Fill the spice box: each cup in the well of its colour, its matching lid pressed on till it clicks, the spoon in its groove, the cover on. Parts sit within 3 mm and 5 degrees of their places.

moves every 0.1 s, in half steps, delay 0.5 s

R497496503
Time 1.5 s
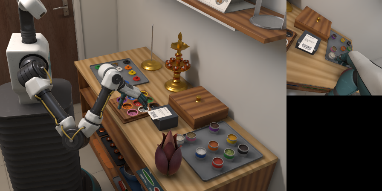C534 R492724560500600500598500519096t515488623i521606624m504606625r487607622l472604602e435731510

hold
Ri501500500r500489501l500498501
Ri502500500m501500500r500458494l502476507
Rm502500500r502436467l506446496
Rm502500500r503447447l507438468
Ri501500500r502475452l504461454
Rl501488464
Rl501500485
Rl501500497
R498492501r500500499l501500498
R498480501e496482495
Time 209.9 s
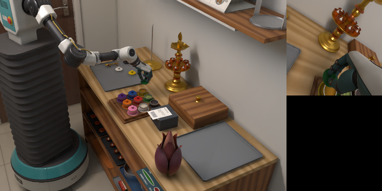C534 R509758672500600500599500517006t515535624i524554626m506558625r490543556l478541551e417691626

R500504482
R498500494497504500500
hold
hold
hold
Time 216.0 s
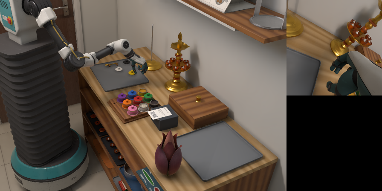C534 R498757705500600500598500522029t515525624i524568625m506569625r490540566l479539559e409714650

R465496615501476502500
R466496617500476500500
R465498615500476500500
R463502616502476499500
R463508614502476499500
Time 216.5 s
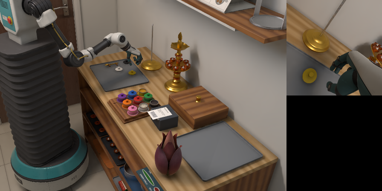C534 R489758734500600500591500542029t515525624i524568625m506569625r490540566l479539559e403722676

R465524607500478500500
R471536594500482500500
R478542564502488499500
R488534535502494499500
R494520511
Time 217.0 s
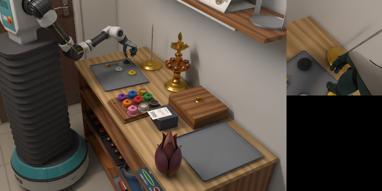C534 R480759762500600500580500560029t515525624i524568625m506569625r490540566l479539559e398720700

hold
R499498498
hold
hold
hold
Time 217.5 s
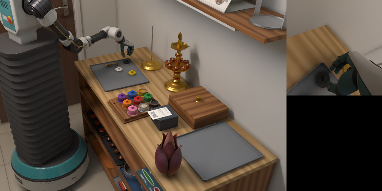C534 R476767777500600500574500567029t515525624i524568625m506569625r490540566l479539559e396717710

hold
R497496497
hold
R497496497500498500500
R497496500
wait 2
R498484510500498500500
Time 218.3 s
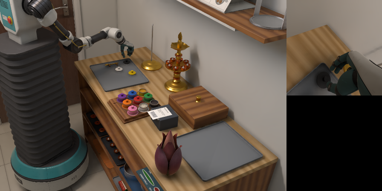C534 R476768776500600500574500567029t515525624i524568625m506569625r490540566l479539559e396717710

R501474523500492500500
R502478546500486500500
R503494558500482500500
R500508552500484500500
R501514531502490499500
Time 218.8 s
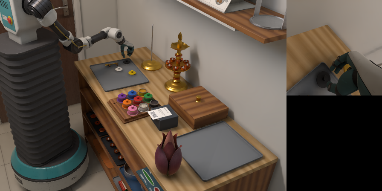C534 R476767777500600500573500568029t515525624i524568625m506569625r490540566l479539559e397717710

R496512511
R497502503
hold
R497496500499500498500
hold
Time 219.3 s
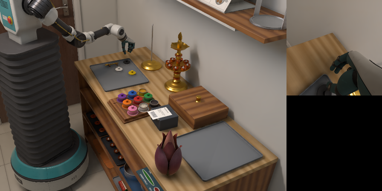C534 R477767788499600500565501576029t515525624i524568625m506569625r490540566l479539559e401710718

hold
hold
R497486487
R496476474
R495482454
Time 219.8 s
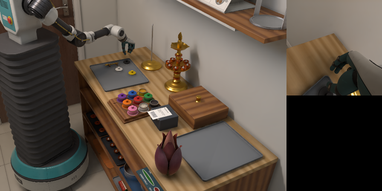C534 R477767788500600500565500576029t515525624i524568625m506569625r490540566l479539559e401709718

R493494446
R492510451
R495514470
R498510489
hold
hold
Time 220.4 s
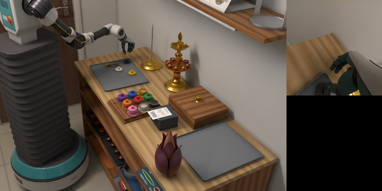C534 R476765782500600500565500576029t515525624i524568625m506569625r490540566l479539559e399714712

hold
hold
R496508498
R496520498
R496534498
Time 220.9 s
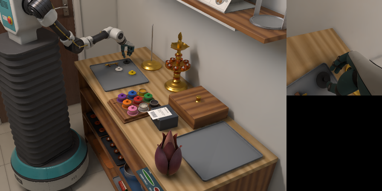C534 R476768777500600500565500576029t515525624i524568625m506569625r490540566l479539559e399716709

R497536500
R497534500
R497524500
hold
hold
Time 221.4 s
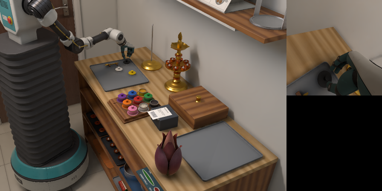C534 R476772776500600500565500576029t515525624i524568625m506569625r490540566l479539559e399716709

R497496500
hold
hold
hold
Rt500504500i500495500m501495500
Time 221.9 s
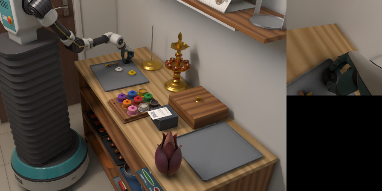C534 R476777776500600500565500576029t515525624i524568625m506569625r490540566l479539559e399716709

hold
Rt500504500i500495500m500495500
Rt500504500i500495500m500495500
Rt500504500i500495500m500495500
Ri500495500m500495500
Rt500504500i500494500m500495500
Rt500504500i500494500m500495500
Rt500499500i500498500m500494500
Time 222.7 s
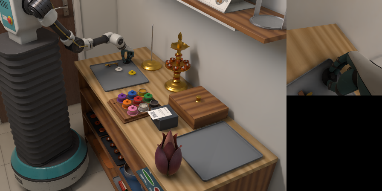C534 R476777776500600500565500576020t515529624i524563625m506564625r490540566l479539559e399716709

Rt500504499i499497499m500498499
Rt501511496i499495497m499496497r500500498l500501498
Rt502518494i498493497m499495496r500500497l501500497
R497494500t501513496i499495498m500496497
R499476498i498493498m500495498r500500497l501500497
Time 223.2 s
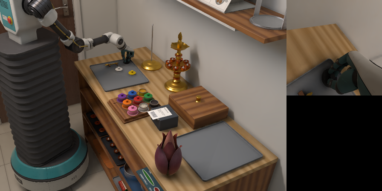C534 R476777776500600500565500576010t515532625i524557626m507557626r490540566l479539559e399716709

R500452494500502500500t501512497r500500497
R506426479500506500500l500500498
R510412460500512500500t501513496r500500497l500500498
R518418432500518500500t501514496i499492497m500494497l500500498
R525440410501526502500t502515495i498491497m500493497r500501497l500501498
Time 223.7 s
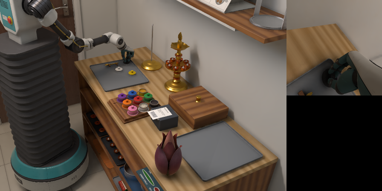C534 R476777776500600500565500576007t515534624i524557626m506556625r490540563l479539557e399716709

R530466394498530501500t502516494i498490496m499492496l500501498
R532486390498532501500
R533496389500532500500r499501499l500501499
R533498389500532500500l500501499
R533496389500532500500
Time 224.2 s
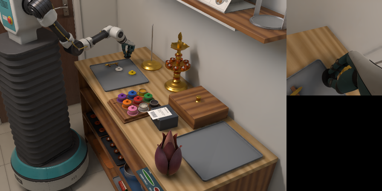C534 R479760766500600500572500570007t515534624i524557626m506556625r490540559l479539553e399720699

R532496387500532500500m500493497r500501499l500501499
R534496386499532498500
R532496387499532498500
R533496389498534501500
R533496389498534501500
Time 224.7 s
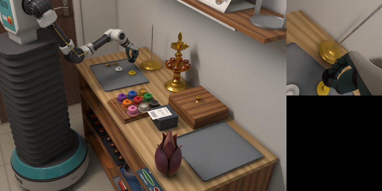C534 R488758739500600500588500548006t515535624i524556626m505556625r490541557l478541551e404722678

R534496386500532500500
R532496387499532498500
R534496386499532498500
R533498389500532500500
R533496389500532500500
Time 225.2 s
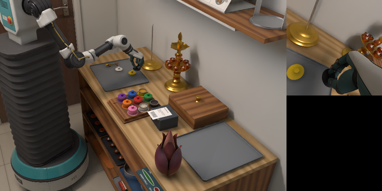C534 R497757711499600500598500521006t515535624i524556626m506556625r490542556l478542551e409716656

R533496389499532498500
R533496389497532500500
R533496389498534501500
R533496389500534500500
R533498389499532498500
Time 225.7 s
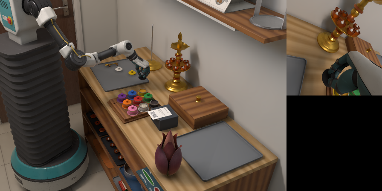C534 R507758683500600501600500494006t515535624i524556626m506556625r490542556l478542551e414704638

R530502392499530498500
R528504401499528498500
R521504426499522498500
R513506454500516500500
R506504479
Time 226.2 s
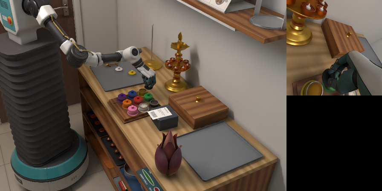C534 R516758655500600501594501466006t515535624i524556626m506556625r490542556l478542551e419694631

hold
hold
hold
R496496501
R496498501
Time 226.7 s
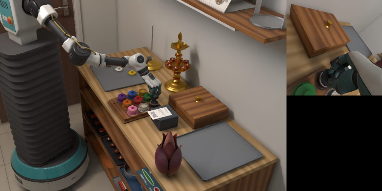C534 R522760636500600501586501448006t515535624i524556626m506556625r490542556l478542551e422693634

R496510501
R496524501
R496532501
R498528501
R498530501
R497530503t501515495i498489496m500494497r500501500
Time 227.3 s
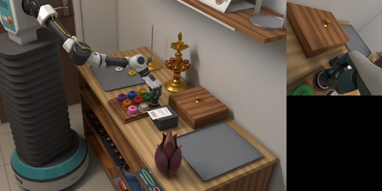C534 R522760636500600500586500448006t515535624i524556626m506556625r490542556l478542551e422694634

R494532500
R494540500
R494542500t502517495i498493497m500494497
hold
hold
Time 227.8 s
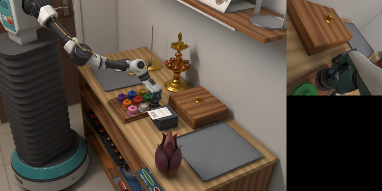C534 R523767636500600500586500448006t514534624i524555625m505554624r490542556l478542551e422699641

R493538498
R493526498
R493512498498502501500
R493500498
R494490500
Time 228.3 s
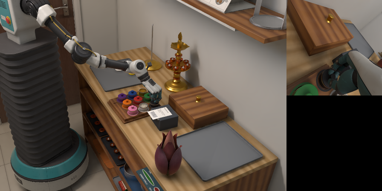C534 R523767636501600501586499449006t514534624i524555625m506554624r490543556l478542551e424699644

R493482501
R494478502
hold
hold
hold
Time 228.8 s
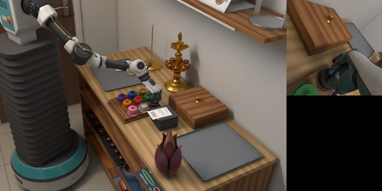C534 R523767636500600501586500448006t515534624i524555625m506555624r490543556l478542551e422698640

R497494500
hold
hold
hold
R498504501
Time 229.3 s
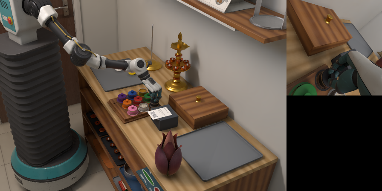C534 R522765636500600500586500448006t515534624i524556625m506556625r490543556l478542551e422697637

R498510501
R497510503
hold
hold
hold
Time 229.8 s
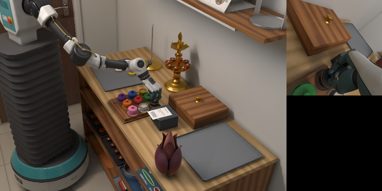C534 R522765635500600500586500448006t515535624i524556625m506556625r490543556l478542551e422697638

hold
hold
hold
R496498501
hold
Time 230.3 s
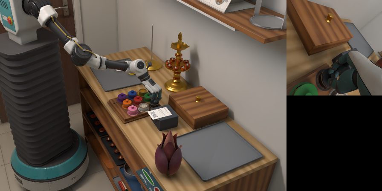C534 R522767636500600500586500448006t515535624i524556625m506556625r490543556l478542551e422698639

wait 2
Rt501508497i499495498m500496498
Rt500499500i500499500m500499500
Rt500498500i500502500m500502500
R497494503t500496500i500504500m500504500
R497476503t500491500i501512500m500512500r500499502l500499501
R495458507500498500500t500491500i500513500m500514500r500500504l501497503
R482448534500490500500t500495500i499509500m500509500r500499504l500499504
R464454568500480500500t500499500i499502500m500503500r500497504l501499503
R449468597500472500500m500499500r500497504l501500506
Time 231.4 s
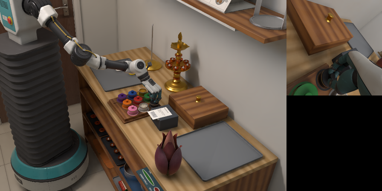C534 R522767636500600500586500448010t515532624i524557625m506557625r490543556l478542551e422698639

R444482607500470500500r500498504
R444494609501468502500r500500502
R447496610501470502500r500500502
R445498611501468502500
R445496611500468500500r500500502
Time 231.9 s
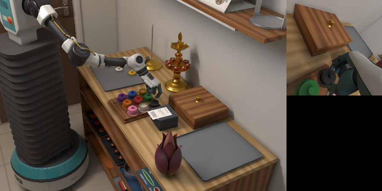C534 R518759644500600500590499456030t515525624i524569625m506569625r490541561l478540555e419692628

R445498608500468500500r500501501
R445498608501470502500
R445498608501470502500
R447498610500468500500
R447498610500468500500
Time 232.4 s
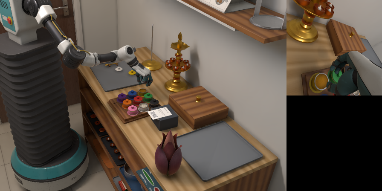C534 R504758670500600500598500481029t515525624i524569625m506568625r490539565l479540559e413698629

R445498608500470500500
R445496608500470500500
R445496608500468500500
R445498608501468502500
R445500608501468502500
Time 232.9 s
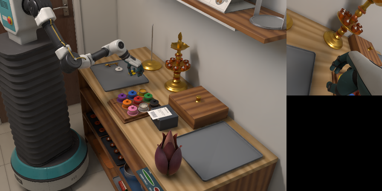C534 R490758697500600500600500508029t515525624i524569625m506568625r490540566l479540559e404714643

R445504608500470500500
R447510607500470500500
R450524599500472500500
R456536586500474500500
R468542557500482500500
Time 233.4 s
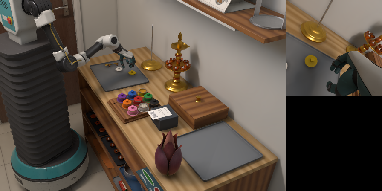C534 R477758723500600500594500534029t515525624i524569625m506568625r490540566l479540559e393725666

R484536530
R494522511
R497508503
hold
hold
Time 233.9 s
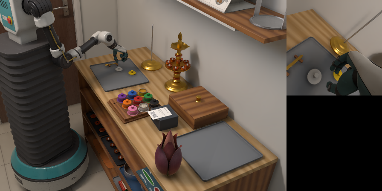C534 R465763747500600499583501555029t515525624i524569625m506568625r490540566l479540559e383728685

R497506500
R496520501
R497534500
R497540500
R497534500
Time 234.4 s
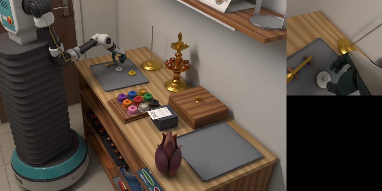C534 R463768749500600500582500557029t515525624i524569625m506568625r490540566l479540559e382728686

R497524500
R498510501
hold
hold
hold
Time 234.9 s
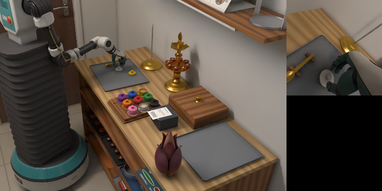C534 R463775749500600500582500557029t515525624i524569625m506568625r490540566l479540559e381728686

hold
Rt500504500i500495500m500496500
hold
Rt500504500i500495500m500496500
Rt500504500i500495500m500496500
Ri500495500m500496500
Rt500503500i500495500m500496500
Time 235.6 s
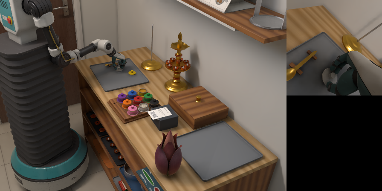C534 R463777749500600500582500557029t515525624i524568625m506568625r490540566l479540559e381728686

Rt500503500i500494500m500496500
Rt500504500i500494500m500496500
Rt500504500i500494499m500496500
Rt500499500i499499499m500496500
Rt500504499i499497499m500499499
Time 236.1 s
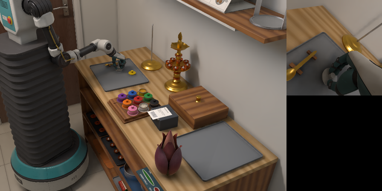C534 R463777749500600500582500557015t515531624i524560626m506562625r490540566l479540559e381728686

Rt501511497i498494498m500497498r500500498l500500499
Rt502517494i498492497m500496497r500500497l500500497
Rt502513496i499493498m500496498
R497494500m500495498r500500497
R497476500r500500497l501500498
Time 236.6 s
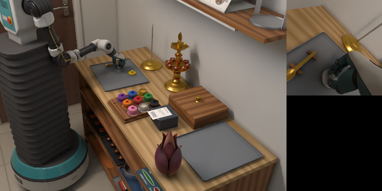C534 R463777749500600500582500557010t515532625i524556625m506557625r490540566l479540559e381728686

R499454496500502500500i498492497l501501498
R504426480500508500500r500500497l500501498
R511412461500516500500l500500498
R520420435500528500500i498493498r500501497l500500498
R527442415500536500500t502513496i498493497m500494497l500500498
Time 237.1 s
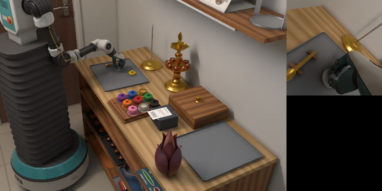C534 R463777749500600500582500557007t515535624i525555626m506558625r490540562l479540556e381728686

R531468404500540500500t502515496i497492497m500493497l500501498
R532484403500540500500t502513496r499501498
R531494404498542501500t502515495
R531496404498542501500t502511497i498493498m499495498r499501499l500501499
R532496406499542498500t502512496i498492497m499494497r500502499
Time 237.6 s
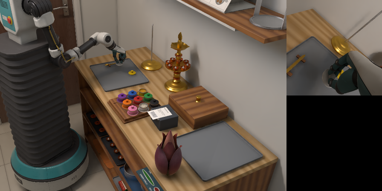C534 R466760740500600500589500545007t515534624i525555626m506558625r491541558l479540553e385728677

R531498404499540498500t502511496
R531498404499540498500i499493497m500494498
R531498404500542500500m500495498
R532498406500542500500
R532496406498542501500
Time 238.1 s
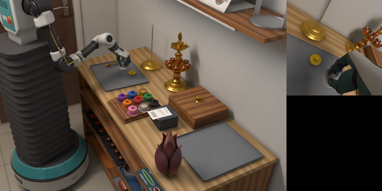C534 R475757716499600501599501511007t515534624i524555626m506558625r490542556l478542551e392724658

R532496406498540501500
R531496404499542498500
R531498404499542498500
R531498404500542500500
R532496406500540500500
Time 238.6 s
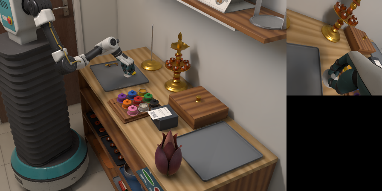C534 R483758692500600501597500476007t515534624i525554626m506557625r490543556l478542551e401714641

R532496406498540501500
R532496406498542501500
R532496406500542500500t502512497
R532496406499540498500
R531498404497540500500
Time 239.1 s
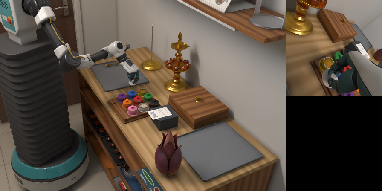C534 R492758668500600501583500444007t515534624i525554626m506557625r490543556l478542551e410700628

R529500409498540501500m500494497
R526502417500536500500t503514495i498492497
R520504438499528498500t503516495i497491497m500493497
R512506458499518498500t503517494
R504504480499510498500m499492496
